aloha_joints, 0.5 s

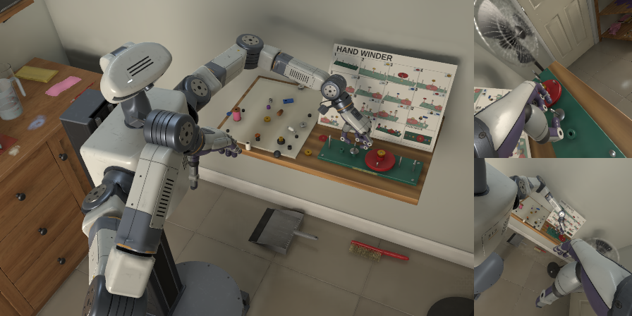R joints -67 130 126 118 -49 89 -172, 299 -118 458, -1 0 -100, 18 98 0, 96, tips 15 -12 123, 21 106 124, 4 106 125, -13 107 122, -28 104 102. L joints 46 81 -59 92 95 -40 -11, 538 462 54, 1 -9 -100, -96 28 -4, 19, tips 17 -23 107, 17 -71 108, 6 -43 75, -10 -40 66, -22 -40 59. Torso joints 695. Base. Camera 680 -744 1186, -32 64 -70, 93 36 -9
[0.804, 1.411, -1.029, 1.606, 1.659, -0.691, -0.193, 0.20, 0.017, -0.023, 0.107, 0.017, -0.071, 0.108, 0.006, -0.043, 0.075, -0.010, -0.040, 0.066, -0.022, -0.040, 0.059, -1.164, 2.264, 2.202, 2.063, -0.848, 1.546, -3.005, 1.00, 0.015, -0.012, 0.123, 0.021, 0.106, 0.124, 0.004, 0.106, 0.125, -0.013, 0.107, 0.122, -0.028, 0.104, 0.102, 0.695, 0.000, 0.000, 0.000]

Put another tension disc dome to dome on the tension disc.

[0.738, 1.724, -1.082, 1.782, 1.899, -0.576, -0.287, 0.23, 0.017, -0.021, 0.107, 0.017, -0.073, 0.107, 0.006, -0.043, 0.075, -0.010, -0.040, 0.066, -0.022, -0.040, 0.059, -1.165, 2.264, 2.202, 2.062, -0.848, 1.546, -3.007, 1.00, 0.015, -0.012, 0.123, 0.021, 0.106, 0.124, 0.004, 0.106, 0.125, -0.013, 0.107, 0.122, -0.028, 0.104, 0.102, 0.695, 0.000, 0.000, 0.000]
